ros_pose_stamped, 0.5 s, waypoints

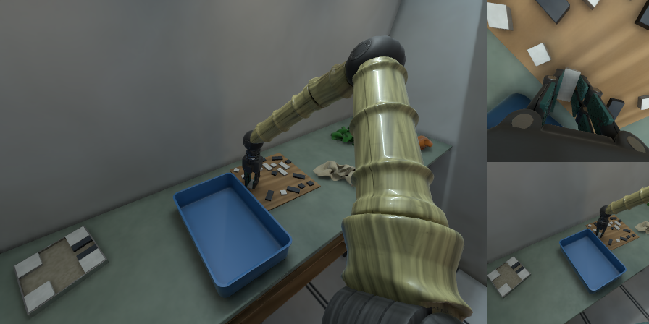R 713 -508 30, 1 1 -100, -86 -51 -1, 25. Base. Camera 122 -51 707, 66 -46 -60, -57 -82 0
pose: {position: {x: 0.7130, y: -0.5079, z: 0.0299}, orientation: {x: -0.869, y: 0.494, z: -0.001, w: 0.004}}
gripper: {position: 0.0255}
base: {forward: 0.0000, left: 0.0000, turn_left: 0.000}

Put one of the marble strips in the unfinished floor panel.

pose: {position: {x: 0.7143, y: -0.4910, z: 0.1277}, orientation: {x: -0.862, y: 0.508, z: -0.002, w: 0.003}}
gripper: {position: 0.0196}
